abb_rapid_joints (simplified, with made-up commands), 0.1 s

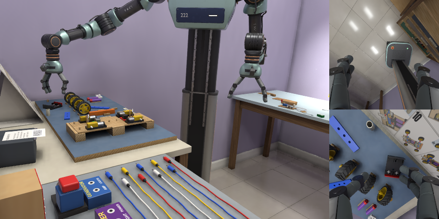R joints -3 60 66 64 -76 65, 359 -652 112, -1 0 -100, 6 -100 0, 66, tips 0 -42 146, 12 41 147, -12 41 147. L joints -28 8 137 8 -108 96, 257 252 148, 0 0 -100, 0 -100 0, 126, tips 0 75 145, 12 -74 147, -12 -74 147. Torso joints 934. Base. Camera 1413 192 379, -93 -25 -27, -27 96 4
T_ROB_R: MoveAbsJ [-3.3,60.1,65.7,63.5,-75.5,64.7], v10, fine, tool0;
T_ROB_R: g_MoveTo 66.2;
T_ROB_R: Set_thumb [0.0,-42.2,145.6];
T_ROB_R: Set_index [11.5,41.1,146.5];
T_ROB_R: Set_middle [-11.5,41.0,146.9];
T_ROB_L: MoveAbsJ [-27.8,8.2,136.9,7.6,-108.5,96.1], v10, fine, tool0;
T_ROB_L: g_MoveTo 126.1;
T_ROB_L: Set_thumb [0.0,75.1,145.5];
T_ROB_L: Set_index [11.5,-74.1,146.5];
T_ROB_L: Set_middle [-11.5,-74.0,146.6];
Set_torso [934.4];
Set_base [0.0,0.0,0.0];

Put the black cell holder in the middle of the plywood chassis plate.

T_ROB_R: MoveAbsJ [0.7,58.7,56.7,62.3,-74.0,67.3], v400, fine, tool0;
T_ROB_R: Set_thumb [0.0,-42.5,145.6];
T_ROB_R: Set_index [11.5,41.7,146.5];
T_ROB_R: Set_middle [-11.5,41.1,146.8];
T_ROB_L: MoveAbsJ [-27.8,8.4,136.8,7.7,-108.4,96.2], v10, fine, tool0;
Set_base [0.0,0.1,0.0];
